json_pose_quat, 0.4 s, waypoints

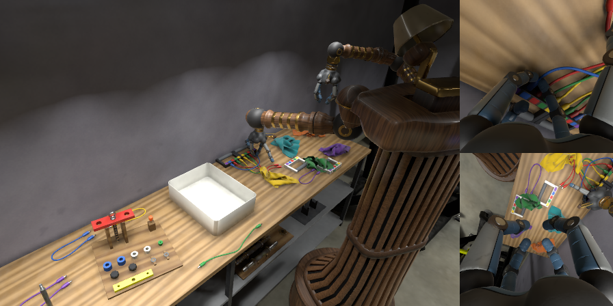R 547 63 486, 1 0 -100, 99 14 0, 44, tips 0 -32 178, 31 0 179, 0 31 178, -32 0 179. L 750 364 19, -4 5 -100, -89 -46 1, 163, tips 0 148 155, 11 4 179, 0 -34 132, -12 5 179. Base. Camera -900 1091 1170, 80 -26 -54, -28 -96 5
{"right": {"position": [0.547, 0.063, 0.486], "rotation": [0.002, 0.656, 0.754, 0.001], "gripper": 0.044, "thumb": [0.000, -0.032, 0.178], "index": [0.031, 0.000, 0.179], "middle": [0.000, 0.031, 0.178], "ring": [-0.032, 0.000, 0.179]}, "left": {"position": [0.750, 0.364, 0.019], "rotation": [0.012, -0.853, 0.520, 0.028], "gripper": 0.163, "thumb": [0.000, 0.148, 0.155], "index": [0.011, 0.004, 0.179], "middle": [0.000, -0.034, 0.132], "ring": [-0.012, 0.005, 0.179]}, "base": [0.000, 0.000, 0.000]}

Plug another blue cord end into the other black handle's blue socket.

{"right": {"position": [0.547, 0.064, 0.486]}, "left": {"position": [0.745, 0.360, 0.019], "rotation": [0.015, -0.854, 0.520, 0.025], "thumb": [0.000, 0.148, 0.154], "index": [-0.006, -0.003, 0.169], "ring": [0.005, -0.004, 0.169]}}
